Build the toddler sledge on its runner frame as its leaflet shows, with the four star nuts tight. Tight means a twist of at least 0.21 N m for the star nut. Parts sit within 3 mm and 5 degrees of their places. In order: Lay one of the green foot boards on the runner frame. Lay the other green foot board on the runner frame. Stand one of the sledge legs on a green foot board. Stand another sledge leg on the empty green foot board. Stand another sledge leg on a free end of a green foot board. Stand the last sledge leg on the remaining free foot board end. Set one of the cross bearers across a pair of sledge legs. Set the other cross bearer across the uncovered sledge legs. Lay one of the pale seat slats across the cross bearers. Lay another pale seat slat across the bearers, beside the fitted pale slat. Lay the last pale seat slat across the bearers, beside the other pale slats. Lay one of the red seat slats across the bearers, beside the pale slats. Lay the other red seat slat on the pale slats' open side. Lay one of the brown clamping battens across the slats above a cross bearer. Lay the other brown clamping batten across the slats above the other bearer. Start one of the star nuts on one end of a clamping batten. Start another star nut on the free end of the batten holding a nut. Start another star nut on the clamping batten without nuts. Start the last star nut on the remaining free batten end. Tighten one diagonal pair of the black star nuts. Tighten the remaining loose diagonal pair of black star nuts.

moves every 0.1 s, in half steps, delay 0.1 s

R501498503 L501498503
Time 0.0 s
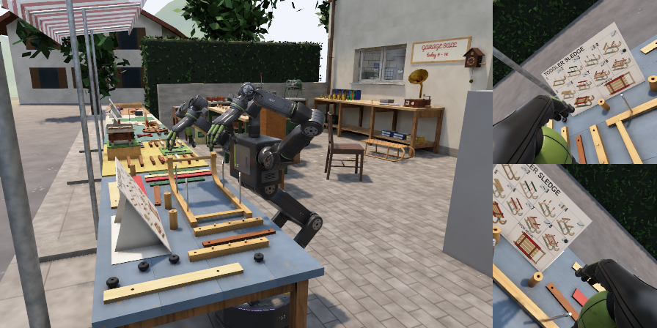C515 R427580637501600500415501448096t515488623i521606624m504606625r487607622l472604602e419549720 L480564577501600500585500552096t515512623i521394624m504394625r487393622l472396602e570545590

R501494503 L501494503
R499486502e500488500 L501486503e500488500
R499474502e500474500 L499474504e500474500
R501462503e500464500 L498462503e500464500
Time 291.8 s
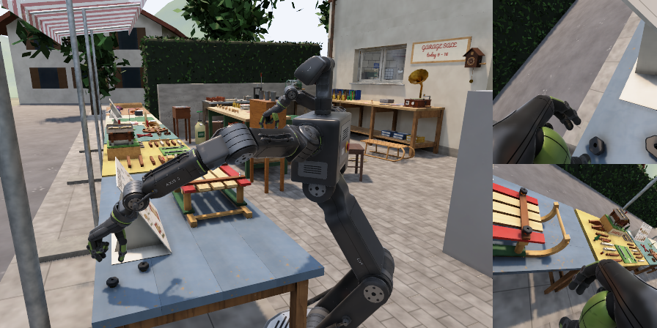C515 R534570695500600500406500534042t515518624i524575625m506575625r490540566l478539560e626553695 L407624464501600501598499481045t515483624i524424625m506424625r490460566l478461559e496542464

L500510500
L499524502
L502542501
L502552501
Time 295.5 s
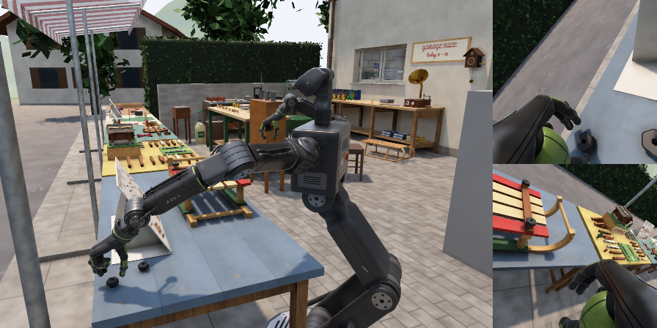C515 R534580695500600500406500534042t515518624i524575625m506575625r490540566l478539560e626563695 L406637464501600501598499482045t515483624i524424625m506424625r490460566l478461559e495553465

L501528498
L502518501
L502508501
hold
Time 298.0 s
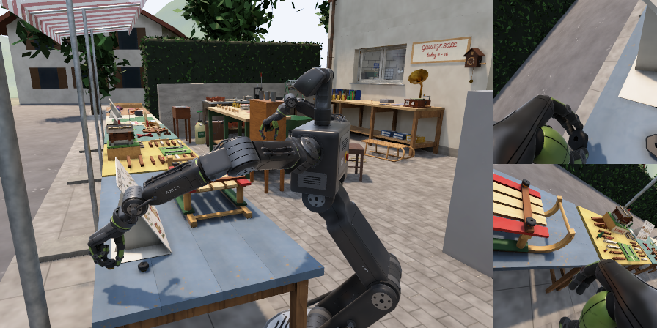C515 R534580695500600500406500534042t515518624i524575625m506575625r490540566l478539560e626563695 L406625464501600501598499481025t515474624i524435626m506434625r491460559l479460553e498549463

L502388501r500499499l500499499
L503388502i497516494m499514494r500499499
L503388502t504470489l500499499
L503388502
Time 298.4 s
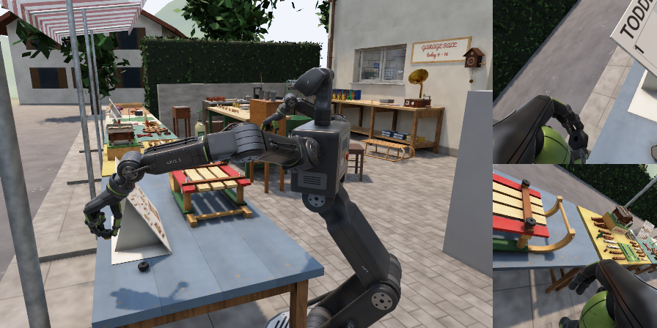C515 R534580695500600500406500534042t515518624i524575625m506575625r490540566l478539560e626563695 L406602464501600501598499481024t515474624i525435626m507434625r490459557l479459552e502540463

L502390504r500499499
L501394503e495460526
L501404503e491464528
L502426504500502500500e493474522
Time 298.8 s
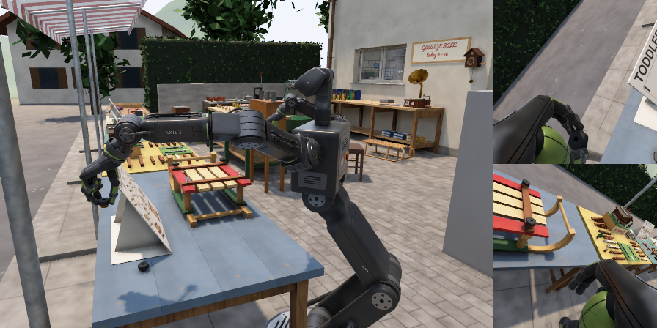C515 R534580695500600500406500534042t515518624i524575625m506575625r490540566l478539560e626563695 L406579464502600501598499482024t515474624i524436625m506434625r490458556l478459551e503531466

L503454502e495486516
L502476501
hold
hold
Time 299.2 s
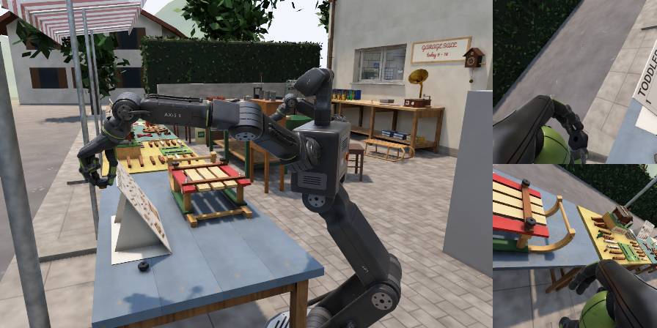C515 R534580695500600500406500534042t515518624i524575625m506575625r490540566l478539560e626564695 L406568464502600501598498481024t515474624i524436625m506434625r490458556l478459551e502528470

hold
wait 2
B500499496
B501495486
Lt505470489m499513495r499499499 B502489471
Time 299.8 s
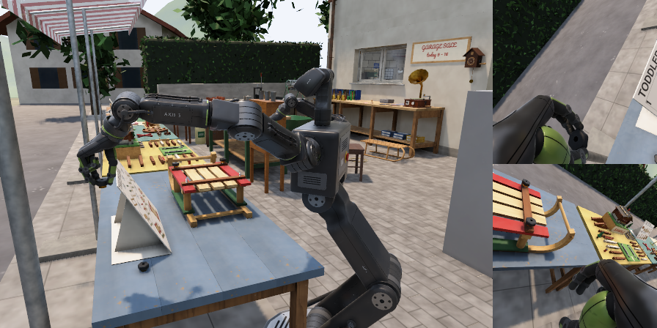C515 R534580695500600500406500534042t515518624i524575625m506575625r490540566l478539560e626563695 L406568464502600501598498481024t515474624i524436625m506434625r490458556l478459551e501528470

B503484457
B503480445
B503476436
B504473430
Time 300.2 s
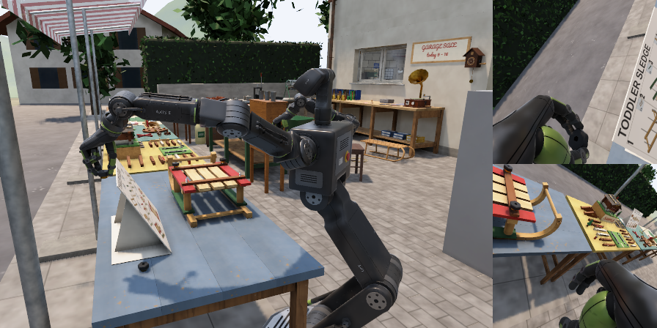C515 R551580706500600500411500545042t515518624i524575625m506575625r490540566l478539560e643564695 L396568492502600501595499469024t516474624i524435625m506434625r490457556l478458551e492527486

L504498498 B504473428
B503474429
B503476434
B503478442
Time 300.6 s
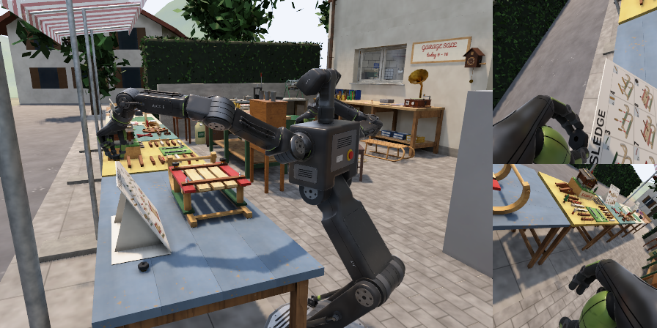C515 R585580720500600500422500563042t515518624i524575625m506575625r490540566l478539560e672563690 L388568544502600500586498450024t516474624i524435625m506434625r490457556l478458551e481528518

B503482453
B502487466
B501493480
hold
